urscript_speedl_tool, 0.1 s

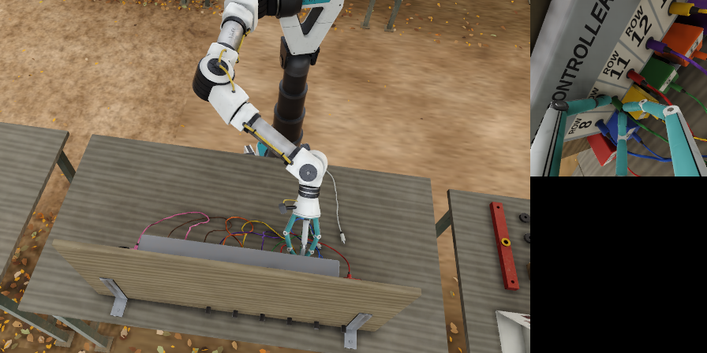R 165 1179 443, -7 72 -69, 7 69 72, 21, tips 0 -21 201, 5 12 197, -10 14 200. Base. Camera 1426, 5 85 53, 100 -5 0

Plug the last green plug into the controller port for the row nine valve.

speedl(in_tool([-0.017, 0.048, -0.017, 0.00, 0.00, 0.00]), a=5)
rq_move(224)
set_thumb([0.000, 0.000, 0.000])
set_index([0.000, 0.000, 0.000])
set_middle([0.000, 0.000, 0.000])
set_base([0.000, 0.000, 0.00])
